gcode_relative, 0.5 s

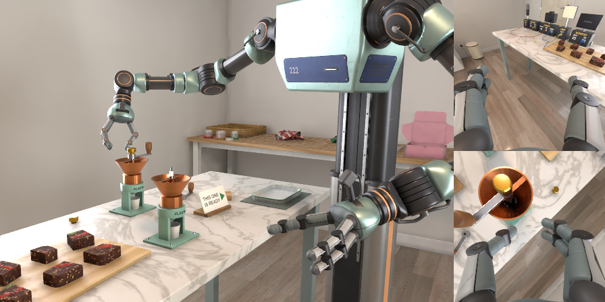R 471 -556 209, 24 38 -89, 95 -27 14, 40, tips 0 -29 146, 12 27 146, -12 28 146. L 491 340 170, 92 -26 -29, -28 -96 -3, 126, tips 0 75 145, 12 -74 147, -12 -74 147. Base. Camera 934 807 422, -55 -82 -16, -83 55 1

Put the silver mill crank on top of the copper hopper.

T1 G91 G1 X-121.1 Y-30.9 Z-41.1 A4.4 B5.2 C19.4 S40.0
